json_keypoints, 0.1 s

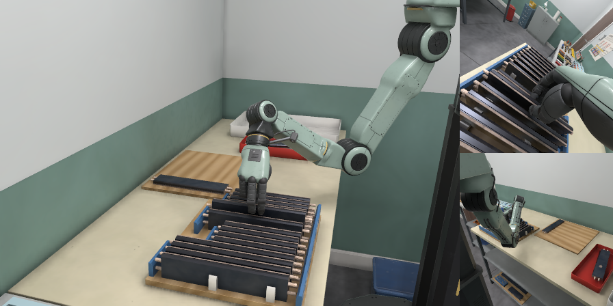R 522 356 917, 0 1 -100, 4 100 1, 10, tips 19 41 148, 30 71 149, 8 70 149, -14 51 67. Base. Camera 416 1432 1443, 16 -93 -33, -98 -18 2
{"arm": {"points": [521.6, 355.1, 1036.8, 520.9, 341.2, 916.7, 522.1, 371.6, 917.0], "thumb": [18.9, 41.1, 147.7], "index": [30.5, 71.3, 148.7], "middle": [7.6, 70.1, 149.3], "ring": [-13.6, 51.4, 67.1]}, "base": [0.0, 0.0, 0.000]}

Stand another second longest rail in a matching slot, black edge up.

{"arm": {"points": [521.7, 355.1, 1035.7, 521.2, 346.5, 915.6, 521.9, 366.5, 915.8], "thumb": [19.9, 41.1, 147.7], "index": [30.4, 72.3, 148.7], "middle": [8.6, 70.1, 149.3], "ring": [-13.5, 50.5, 67.6]}}
